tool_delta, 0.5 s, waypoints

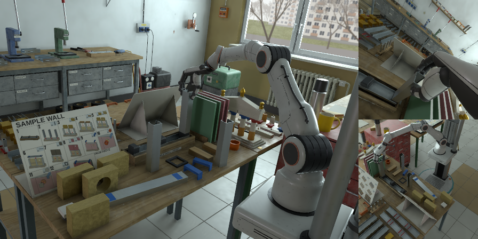R 90 472 1592, -11 99 9, -71 -14 69, 43, tips 22 34 176, 33 98 178, 8 98 177, -14 61 79, -31 59 73. Base. Camera 759, 3 36 93, 100 -9 0

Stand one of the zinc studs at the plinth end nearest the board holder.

R500494541500500500485t504537488i498483496m499483494r500500500l501500501
